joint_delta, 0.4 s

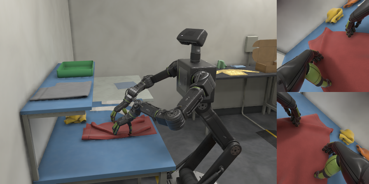R joints 54 35 -71 103 31 -68 58, 519 -92 838, 1 6 -100, 99 17 2, 78, tips 15 0 125, 21 93 125, 4 93 125, -13 94 122, -27 92 108. L joints 59 38 -78 105 32 -66 66, 515 96 844, 2 -8 -100, -99 14 -3, 78, tips 15 0 125, 21 -93 125, 4 -93 125, -13 -94 122, -28 -94 107. Torso joints 423. Base. Camera 615 1486 1574, -14 -94 -31, -99 15 -1

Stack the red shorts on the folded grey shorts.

R499500499497501502498501t499500500m500502500r500499500l500502499 L497499499497497503501500t500499500i500500500m500501500r500501500l500499500 B500500500
